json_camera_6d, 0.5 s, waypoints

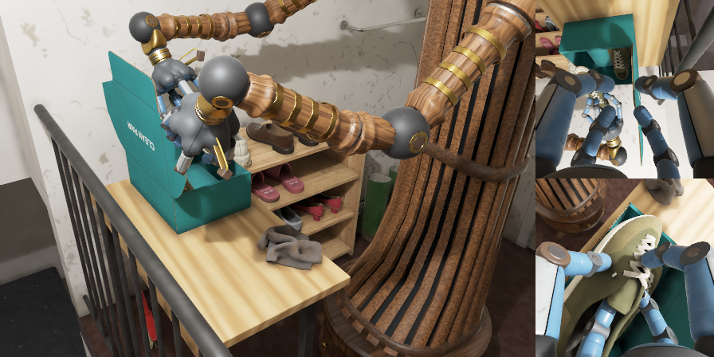R -203 -158 1346, 45 88 13, -80 47 -37, 46, tips 0 -38 175, 42 1 175, -2 28 175, 3 0 172. L -156 -61 1028, -30 33 89, -40 81 -43, 44, tips 0 32 179, 32 0 179, 0 -32 179, -32 0 179. Base. Camera 777, 1 -86 -51
{"right": {"position": [-0.203, -0.158, 1.346], "rotation": [0.391, -0.065, -0.918, -0.800, 0.469, -0.374], "gripper": 0.046, "thumb": [0.000, -0.038, 0.175], "index": [0.042, 0.001, 0.175], "middle": [-0.002, 0.028, 0.175], "ring": [0.003, 0.000, 0.172]}, "left": {"position": [-0.156, -0.061, 1.028], "rotation": [0.865, 0.489, 0.113, -0.400, 0.808, -0.433], "gripper": 0.044, "thumb": [0.000, 0.032, 0.179], "index": [0.032, 0.000, 0.179], "middle": [0.000, -0.032, 0.179], "ring": [-0.032, 0.000, 0.179]}, "base": [0.000, 0.000, 0.000]}

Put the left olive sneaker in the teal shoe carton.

{"right": {"position": [-0.201, -0.076, 1.386], "rotation": [0.273, -0.043, -0.961, -0.873, 0.408, -0.266], "gripper": 0.031, "thumb": [-0.002, -0.021, 0.167], "index": [0.020, 0.002, 0.165], "middle": [0.005, 0.002, 0.159], "ring": [0.013, 0.000, 0.165]}, "left": {"position": [-0.165, -0.058, 1.027], "rotation": [0.863, 0.489, 0.126, -0.392, 0.806, -0.444], "gripper": 0.045, "thumb": [0.000, 0.032, 0.179], "index": [0.032, 0.000, 0.179], "middle": [0.000, -0.032, 0.179], "ring": [-0.032, 0.000, 0.179]}, "base": [0.000, 0.000, 0.000]}
